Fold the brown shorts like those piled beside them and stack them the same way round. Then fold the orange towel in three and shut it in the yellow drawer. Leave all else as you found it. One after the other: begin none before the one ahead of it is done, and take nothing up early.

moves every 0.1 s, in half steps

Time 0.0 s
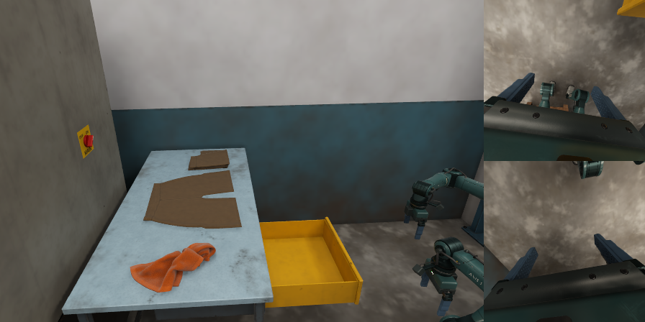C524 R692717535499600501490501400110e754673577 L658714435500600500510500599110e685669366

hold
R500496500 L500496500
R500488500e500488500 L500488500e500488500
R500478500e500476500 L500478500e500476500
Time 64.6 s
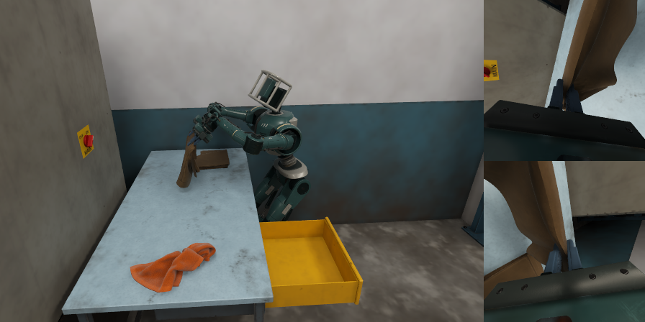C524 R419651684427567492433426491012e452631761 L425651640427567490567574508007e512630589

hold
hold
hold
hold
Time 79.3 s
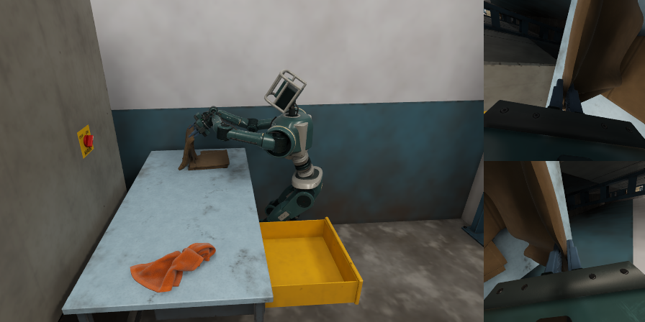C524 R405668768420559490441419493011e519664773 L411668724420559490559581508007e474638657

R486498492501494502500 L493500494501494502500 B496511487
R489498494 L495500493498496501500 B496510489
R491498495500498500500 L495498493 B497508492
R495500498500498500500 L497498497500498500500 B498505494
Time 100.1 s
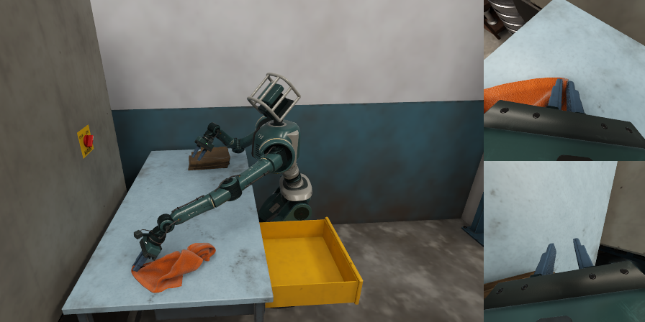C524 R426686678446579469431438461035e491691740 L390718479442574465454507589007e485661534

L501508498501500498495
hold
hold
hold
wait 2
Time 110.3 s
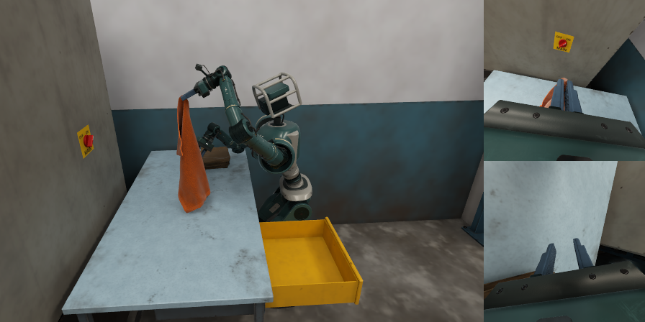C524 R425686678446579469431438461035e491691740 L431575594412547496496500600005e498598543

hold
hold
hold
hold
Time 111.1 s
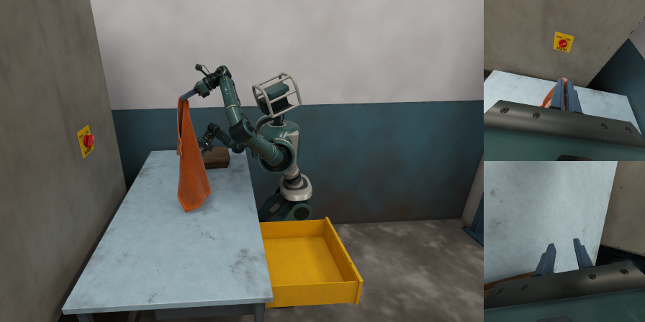C524 R425686678446579469431438461035e491691740 L431575594412547496496500600005e498598543

hold
hold
hold
hold
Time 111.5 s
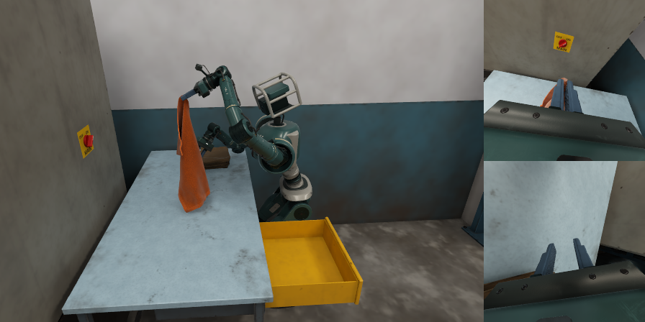C524 R425686678446579469431438461035e491691740 L431575594412547496496500600005e498598543

hold
hold
hold
hold
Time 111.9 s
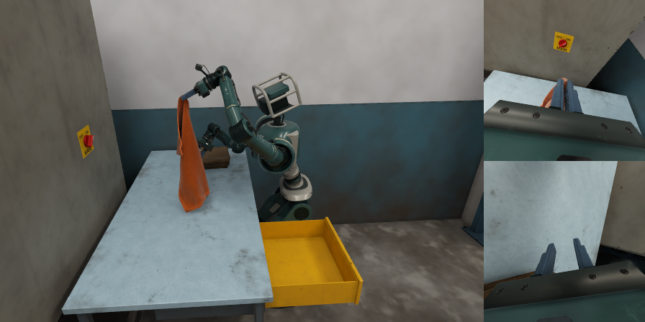C524 R425686678446579469431438461035e491691740 L431575594412547496496500600005e498598543

Re499476525
Re498450546
Re499440550
Re498440546
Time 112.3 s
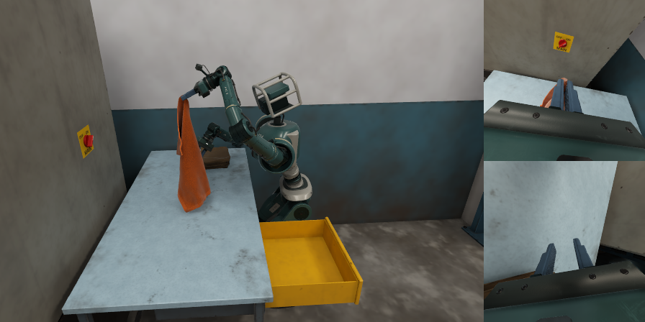C524 R425686678446579470432438461035e491682748 L431575594412547496496500600005e498598543

Re500438542
R500500500e499438535
R502500501e501438530
Re502442526
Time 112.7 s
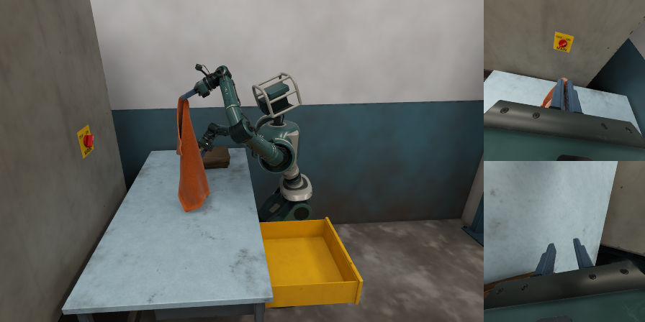C524 R426686678446579470432438461035e491669756 L431574594412547496496500600005e498598543

Re502442521
R499502502e502452515
Re501472509
hold
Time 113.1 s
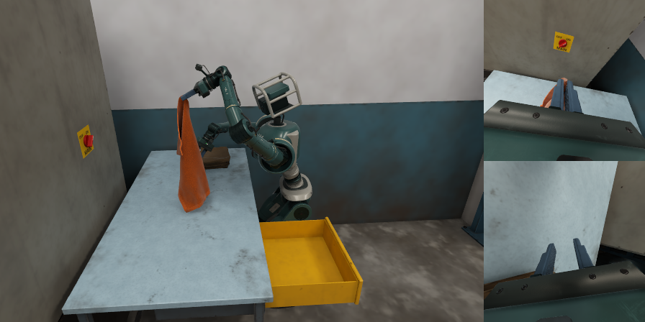C524 R425686678446578469432438461035e491659759 L431575594412547496496500600005e498598543

hold
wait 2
R504492495495500496531 L502498501500506500500
R509484490490502493500 L504494501499510502500
R512474487485504489500 L506492500501516503500
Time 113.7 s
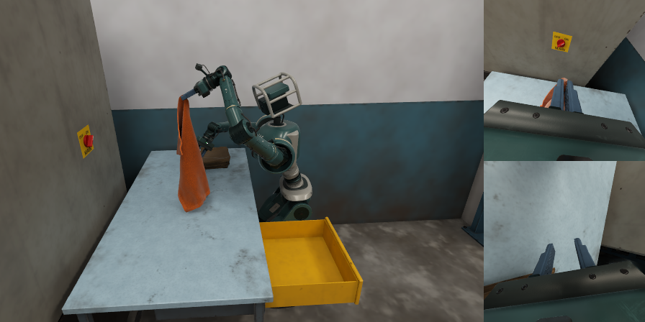C524 R426684677448579467430439464044e491659759 L431574594412547500499500600005e498599543

R515470486479504487500 L506490500501520503500
R516468484477502487500 L506490500501522503500
R517468484477502487500 L508488500501522503500
R517468484478504485500 L508488500501522503500
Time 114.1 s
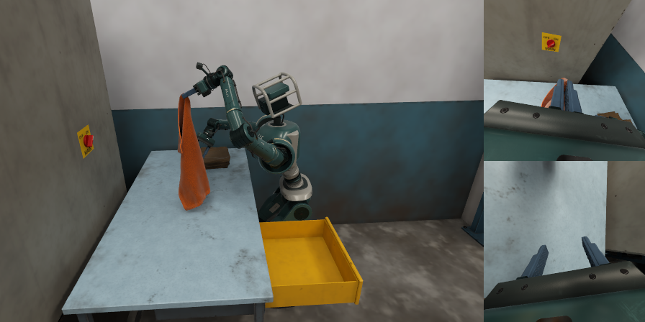C524 R429678674454577456424440474066e492658760 L432572595412545512513499599005e499602539

R516468484478504485500 L508490500501520503500
R516466484479502487500 L506490500501520503500
R516466484479502487500 L508488500501522503500
R516468484477504487500 L508490500501522503500
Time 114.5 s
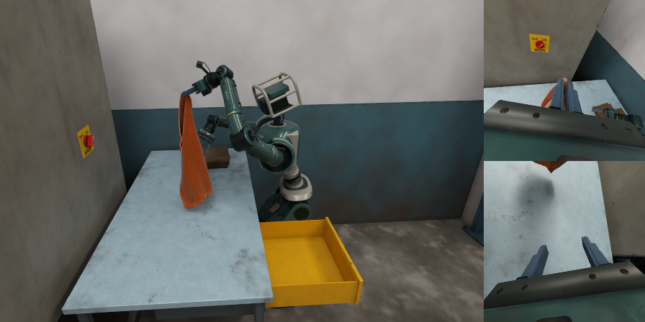C524 R434670670462573443417446487066e492658760 L434569595414543528531499595005e499605536

R516468484477504487500 L508490500501522503500
R516466484477502487500 L508490500501522503500
R516464484477502487500 L510490501501522503500
R516466484478504485500 L508490500501520503500
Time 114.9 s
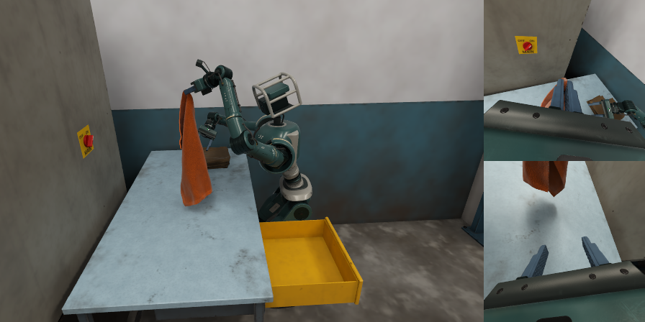C524 R437664667467567433412453497066e493658761 L436568595419542541544498590005e499607534

R516466484478504485500 L508488500501522503500e504506493
R516466484477502487500 L510490501502522501500
R516466484479502487500 L511490499502522501500
R516464484479502487500 L509490499501522503500
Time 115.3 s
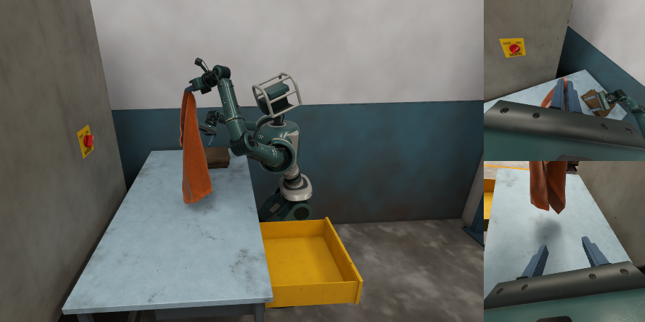C524 R440656664472558423407463506066e493659761 L438565595426540554558498581005e499609534

R516466484477502487500 L509490499501520503500
R516464484477504487500 L511490499501520503500
R515464486477504487500 L512488502501522503500
R515464486477502487500 L510490501501522503500
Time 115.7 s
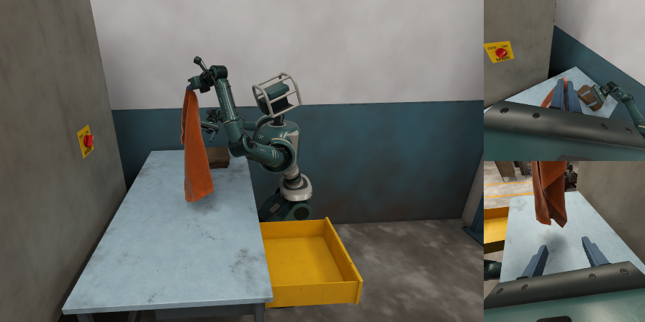C524 R444647660476545414404476514066e494660761 L441563595436538567572499570005e497610534

R515466486478502485500 L510490501501522503500
R515464486478504485500 L511490499501522503500
R515464486477504487500 L511490499503522503500
R515464486477502487500 L511490499503522503500
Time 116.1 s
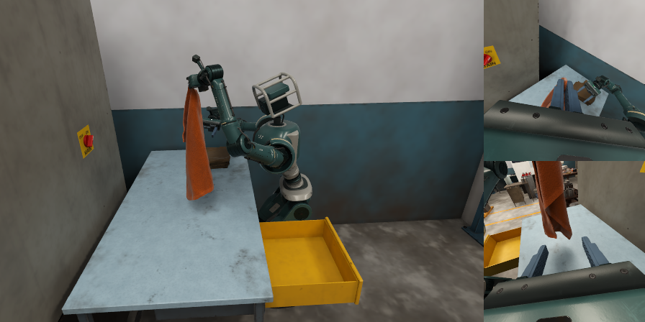C524 R447640657478532408403490520066e494661761 L443560594447536577582499557005e495610535

R514466488479502487500 L511490499501520503500
R512472489482502490500 L509492499499516502500
R506480494487502494500 L506494500500512500500
R503490497
